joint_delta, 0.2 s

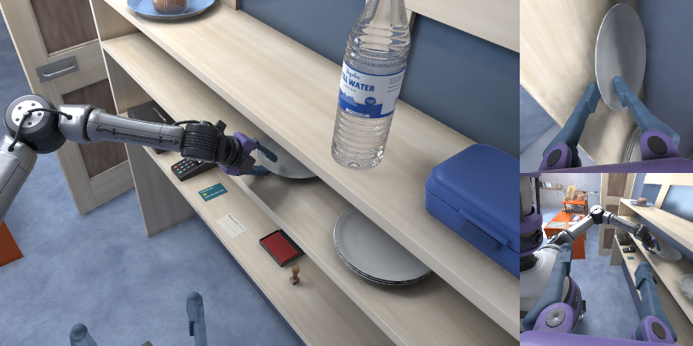R joints 79 31 1 122 -67 87 29, 283 -150 275, 14 97 -18, 97 -17 -17, 100. L joints 122 32 -121 82 74 -48 -30, 717 222 26, 79 -1 -62, 62 -1 79, 21. Torso joints 202. Camera 243 -408 683, 44 61 -66, 82 -58 1

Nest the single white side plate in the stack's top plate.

L499500500497502501497479
